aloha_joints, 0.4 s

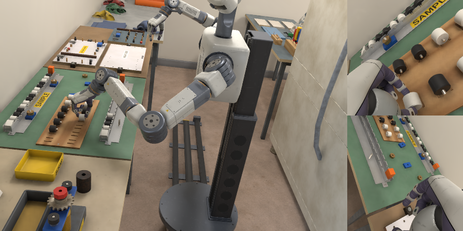R joints 102 107 -80 117 114 -78 -27, 355 -440 225, 0 0 -100, 77 64 0, 25, tips 15 19 124, 15 75 125, 6 43 74, -10 40 66, -21 39 59. L joints 52 35 -53 99 33 -81 48, 624 166 32, 0 0 -100, -100 -1 0, 11, tips 15 -28 125, 15 -64 126, 7 -43 74, -10 -40 66, -21 -40 59. Torso joints 673. Base. Camera 301 1512 813, -5 -88 -48, -99 -1 12
[0.914, 0.607, -0.924, 1.725, 0.576, -1.421, 0.846, 0.11, 0.015, -0.028, 0.125, 0.015, -0.064, 0.126, 0.007, -0.043, 0.074, -0.010, -0.040, 0.066, -0.021, -0.040, 0.059, 1.787, 1.873, -1.390, 2.047, 1.996, -1.369, -0.478, 0.26, 0.015, 0.019, 0.124, 0.015, 0.075, 0.125, 0.006, 0.043, 0.074, -0.010, 0.040, 0.066, -0.021, 0.039, 0.059, 0.673, 0.000, 0.000, 0.000]

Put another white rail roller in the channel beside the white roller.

[0.919, 0.607, -0.922, 1.730, 0.581, -1.430, 0.846, 0.00, 0.016, -0.043, 0.120, 0.018, -0.048, 0.121, 0.007, -0.044, 0.069, -0.010, -0.040, 0.061, -0.020, -0.040, 0.056, 1.787, 1.873, -1.390, 2.047, 1.996, -1.369, -0.478, 0.26, 0.014, 0.020, 0.125, 0.015, 0.075, 0.125, 0.006, 0.044, 0.074, -0.010, 0.041, 0.066, -0.021, 0.039, 0.059, 0.673, 0.000, 0.000, 0.000]
